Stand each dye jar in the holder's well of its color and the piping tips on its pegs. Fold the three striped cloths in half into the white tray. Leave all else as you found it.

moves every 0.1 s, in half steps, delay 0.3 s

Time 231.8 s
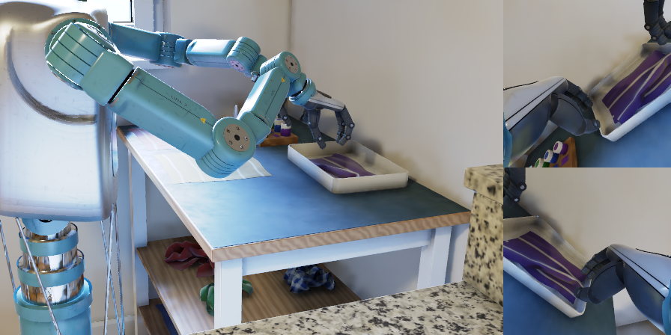C518 R553596607517598505594483531029t515525624i521569626m504569625e491578536 L534593655520598507407521470029t515475625i521431625m504431626e446556693

R545526495495500511500
R537528496495500509500
R528528498498500506500
R517528499
R508526500499500502500
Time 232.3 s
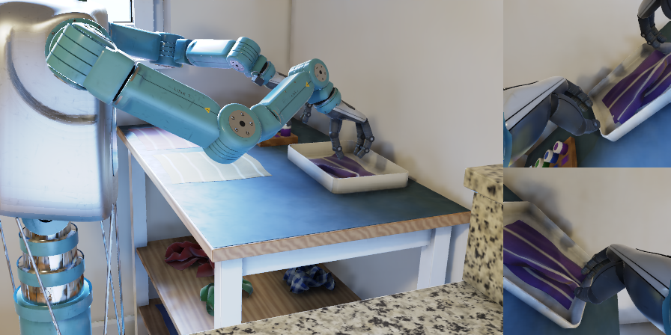C518 R564603606506600501595494531029t515525624i521569626m504569625e494572542 L534593655520598507407521470029t515475625i521431625m504431625e446556693

R502524499
R500522500
R500522500
R500522500
R500518500
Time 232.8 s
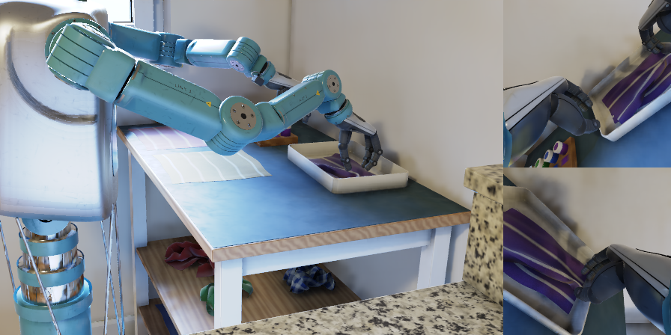C518 R567609606503600500595497531029t515525624i521569626m504569625e494572544 L534593655520598507407521470029t515475625i521431625m504431626e446556693

R500514500
R500508500
hold
hold
hold
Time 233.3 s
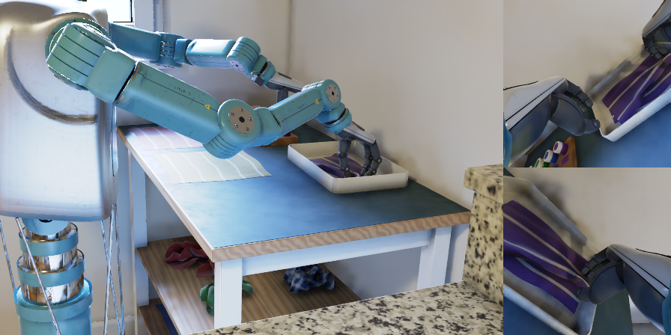C518 R567614606503600500595497531029t515525624i521569626m504569625e493573545 L534593655520598507407521470029t515475625i521431625m504431625e446556693

Rt500504500i500495500m500495500
hold
hold
Ri500497499
Rt501509498i499493498m500497499
Rt500499500i500499500m500499500
